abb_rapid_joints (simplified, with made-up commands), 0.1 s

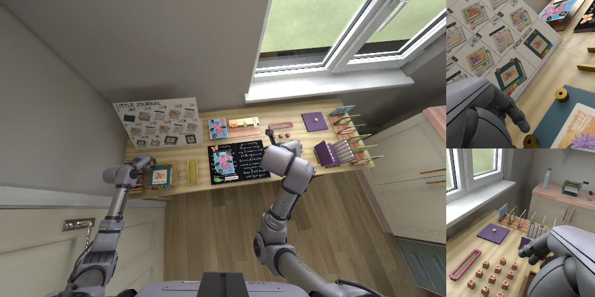R joints 4 -10 138 138 102 -118, 455 -232 1152, 42 8 -90, 18 -98 0, 96, tips 15 -12 123, 26 105 124, 5 106 125, -16 106 122, -40 102 103. L joints -6 29 92 43 -51 -23, 434 412 892, -1 -1 -100, -95 32 1, 13, tips 15 -27 125, 22 -66 126, 5 -43 74, -11 -40 66, -27 -38 59. Torso joints 715. Base. Camera 216 1 1722, 37 0 -93, 1 -100 0
T_ROB_R: MoveAbsJ [3.6,-10.5,137.5,138.0,101.7,-118.0], v10, fine, tool0;
T_ROB_R: g_MoveTo 96.0;
T_ROB_R: Set_thumb [15.0,-12.0,123.1];
T_ROB_R: Set_index [25.9,105.4,124.4];
T_ROB_R: Set_middle [5.0,106.3,125.3];
T_ROB_R: Set_ring [-16.1,106.2,121.7];
T_ROB_R: Set_little [-39.7,102.0,103.2];
T_ROB_L: MoveAbsJ [-6.4,29.2,91.9,43.4,-51.3,-23.3], v10, fine, tool0;
T_ROB_L: g_MoveTo 12.6;
T_ROB_L: Set_thumb [15.3,-26.7,124.8];
T_ROB_L: Set_index [22.1,-65.7,125.8];
T_ROB_L: Set_middle [5.0,-43.0,73.9];
T_ROB_L: Set_ring [-11.3,-39.7,65.8];
T_ROB_L: Set_little [-27.0,-37.6,59.3];
Set_torso [714.8];
Set_base [0.0,0.0,0.0];

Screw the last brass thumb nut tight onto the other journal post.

T_ROB_R: MoveAbsJ [3.6,-10.5,137.5,137.9,101.6,-118.0], v10, fine, tool0;
T_ROB_L: MoveAbsJ [-8.8,21.0,93.9,13.0,-48.6,13.3], v1500, fine, tool0;
T_ROB_L: g_MoveTo 12.3;
T_ROB_L: Set_thumb [15.4,-26.8,124.8];
T_ROB_L: Set_index [22.0,-65.7,125.8];
T_ROB_L: Set_middle [5.0,-43.0,74.0];
T_ROB_L: Set_ring [-11.5,-39.9,65.2];
T_ROB_L: Set_little [-27.2,-38.0,59.1];
Set_base [0.0,-0.1,0.0];
